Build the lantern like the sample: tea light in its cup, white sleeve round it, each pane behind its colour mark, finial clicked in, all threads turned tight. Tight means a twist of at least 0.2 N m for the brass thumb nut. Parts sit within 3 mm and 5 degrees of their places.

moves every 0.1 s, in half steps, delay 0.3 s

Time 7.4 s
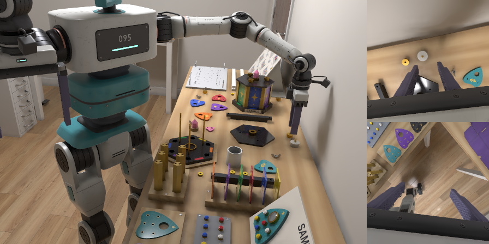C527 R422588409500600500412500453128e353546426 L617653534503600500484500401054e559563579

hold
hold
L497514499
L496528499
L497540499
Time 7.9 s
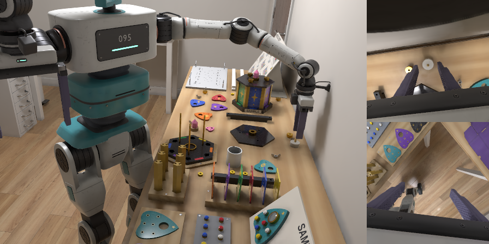C527 R422588409500600500412500453128e353546426 L620656535505600499486500401054e559565578

L499544498500500500494
L498536501
L500522500
L500510500
hold
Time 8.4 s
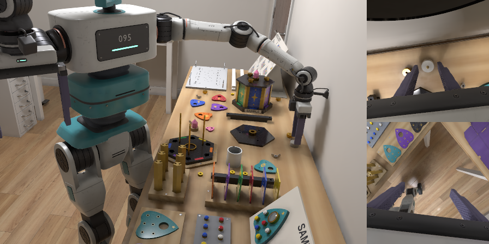C527 R422588409500600500412500453128e353546426 L620665535505600499486500401053e559570576

L500500500
L500500500500500500486
hold
hold
hold
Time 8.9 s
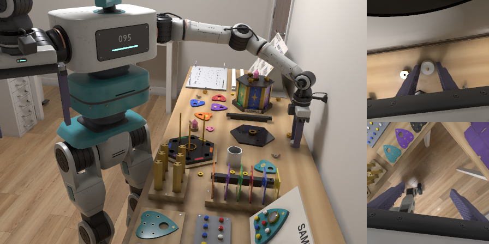C527 R422588409500600500412500453128e353546426 L620667535505600499486500401038e559571575

L500478500
L500456500
L500448500
L497450499
L490450495
L478448491e498464520
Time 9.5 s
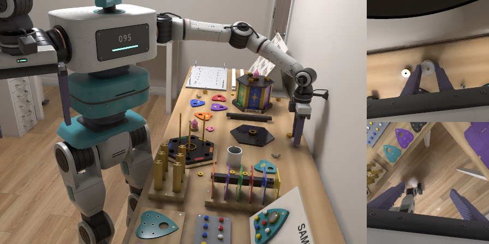C527 R422588409500600500412500453128e353546426 L620661535505600499486500401036e559567578

L466432486
L456414482
L451408481
L454416482
L466436486
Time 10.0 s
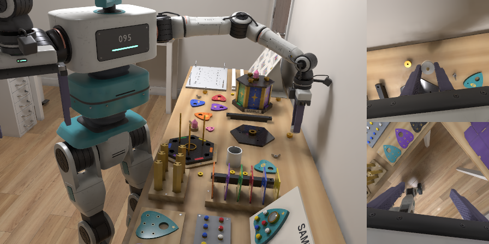C527 R422588409500600500412500453128e353546426 L614644532505600499486500401036e558557585

L478458491
L490480495
hold
hold
hold
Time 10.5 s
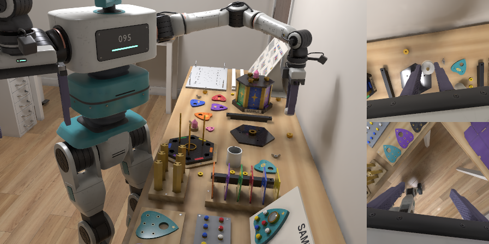C527 R422588409500600500412500453128e353546426 L605627529505600499486500401036e557551589

B500500501
B500500509
B500500523
L499500503 B500500539
R503500501 L499502504 B500500553
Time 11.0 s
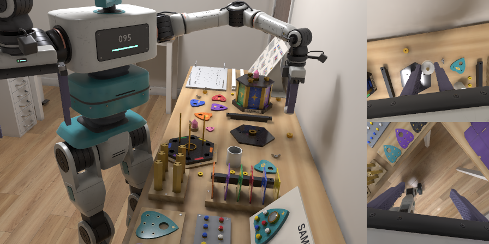C527 R423588409500600500412500452128e354546426 L605627530505600499487500401036e556551590

R502500501 L501500504500498500500 B500500563
B500500568
R502500500 L500500502 B500500568
B500500565
B500500557
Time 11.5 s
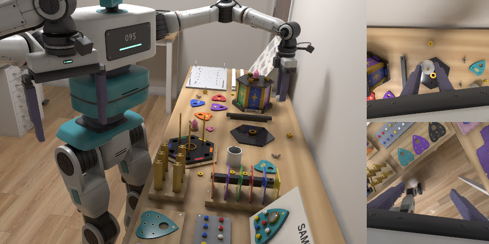C527 R450588410500600500424500435128e379546413 L603627566505600500508500400036e543551615

L500500498 B500500545
R498500500 B500500530
R496500498 L500498496 B500500514
L500498494
R498500498 L500500496
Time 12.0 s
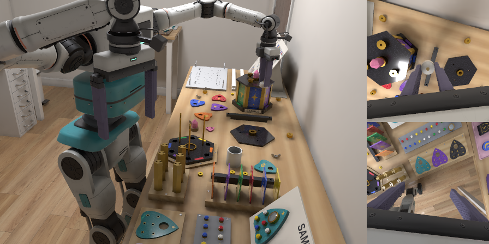C527 R474588417500600500438500422128e405545405 L595627599505600501527500404036e527551635

hold
hold
hold
hold
L483498483
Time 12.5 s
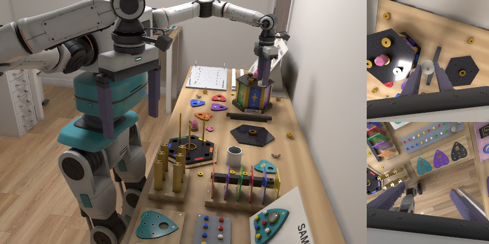C527 R475588417500600500438500422128e405546405 L594627599505600501527500404036e527551635

L463498463500498500500
L442496443
L427496428500498500500
L420494420500496500500
L416494417e503482490
L414494415500498502500
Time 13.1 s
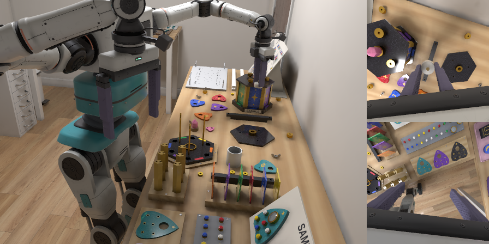C527 R475588417500600500438500422128e405546405 L585626590505600502528500404036e525550637

L416494415498496502500
L416496415
L416496415500498502500
L414496415500496502500e524474446
L414494415e523470438
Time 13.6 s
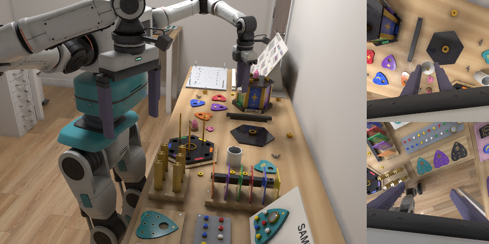C527 R475588417500600500438500422128e405546405 L563625567505600502532500405036e528546632

L416494415498496502500e522472429
L416494415
L416494415
L416496415500496500500
L416500417e508478398
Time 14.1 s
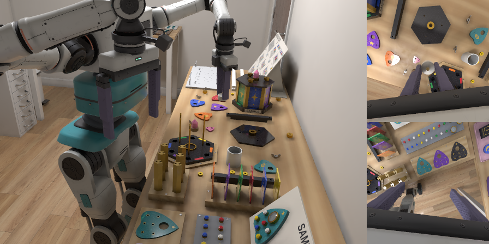C527 R475588417500600500438500422128e405546405 L539623544505600502535500406036e534539613

L420508420498498502500e502484400
L437530437498498502500
L455554454
L476584474
L491604489
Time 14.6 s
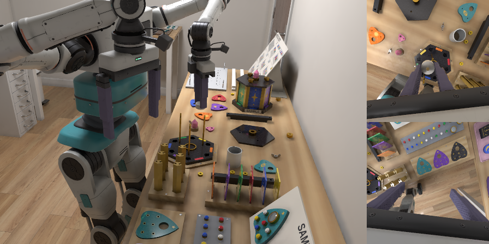C527 R475588417500600500438500422128e405546405 L517624522505600502537500407036e536535586

L498610498
L502602500e508556473
L500578502e505540482
L500550502e501526486
L502524500
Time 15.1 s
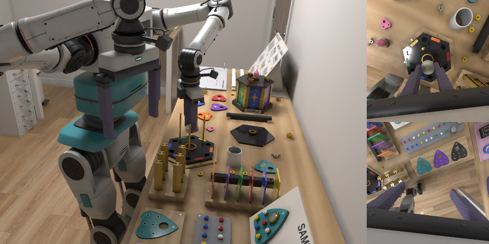C527 R475588417500600500438500422128e405546405 L513649517505600502537501407036e539549575

L502508500
hold
hold
hold
L502502502500498500500
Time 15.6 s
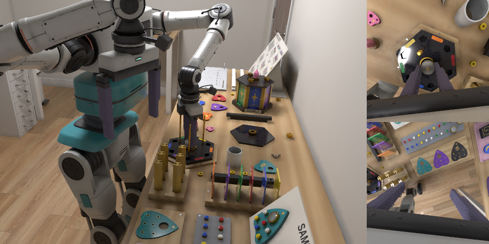C527 R475588417500600500438500422128e405546405 L513659517505600502537500407036e539553573

L504506504
L504508504
L502510502
L502510500
L500510500
L500512500
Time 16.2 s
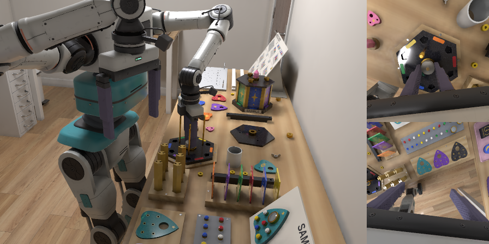C527 R475588417500600500438500422128e405546405 L513660518505600502538500407036e539554574

L500514500
hold
L500500500
hold
hold
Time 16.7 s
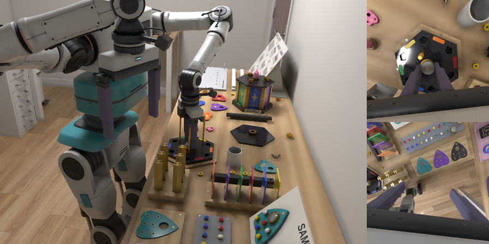C527 R475588417500600500438500422128e405546405 L513662518505600502538500407036e539555573

hold
hold
hold
L500500500500500500510
hold
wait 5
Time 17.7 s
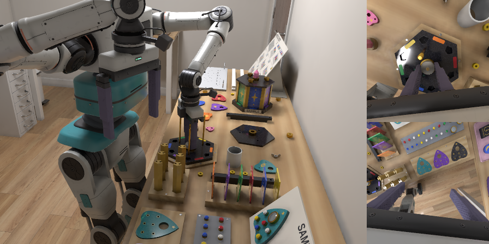C527 R475588417500600500438500422128e405546405 L513662518505600502538500407046e539555573

L500488500
L500466500
L500438500
L500414500
L500398500
L502394500500500500503
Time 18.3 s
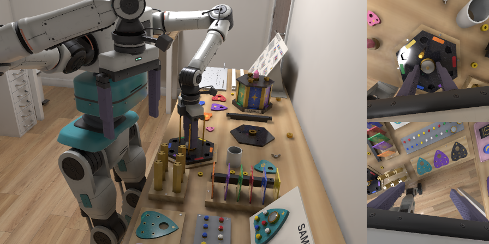C527 R475588417500600500438500422128e405546405 L513657518505600502538500407046e539550575

L510408495e488450525
L525430490502498502508e491466515
L548458478502496502500e498490506
L571486465500494502507e502510494
L585510461498492504500e507526487
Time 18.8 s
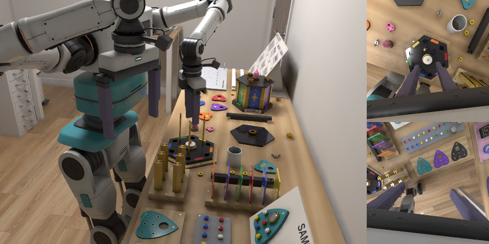C527 R475588417500600500438500422128e405546405 L515631517505600501538499407054e536537582

L594524457498490504506
L596532455498490502500
L594540455498492502500
L579552462498492500500
L560566473498494500500
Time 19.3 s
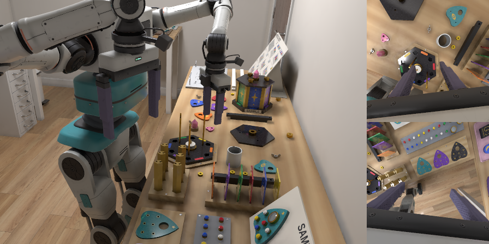C527 R475588417500600500438500422128e405546405 L536631507501600501544501410067e538544578

L537566483
L517552491498498498503
L504532496
hold
hold
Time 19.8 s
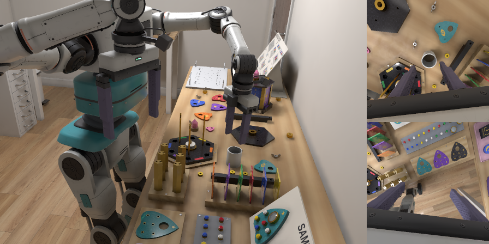C527 R475588417500600500438500422128e405546405 L552645500499600501549501413067e539557570

hold
hold
hold
L500516500
L502534500
L500548502
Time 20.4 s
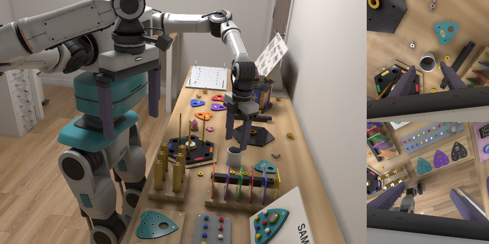C527 R475588417500600500438500422128e405546405 L552648500500600500549500413070e539557570

L500552502500502500493
L500542500
L500526500500500500500
L500512500
L500504500
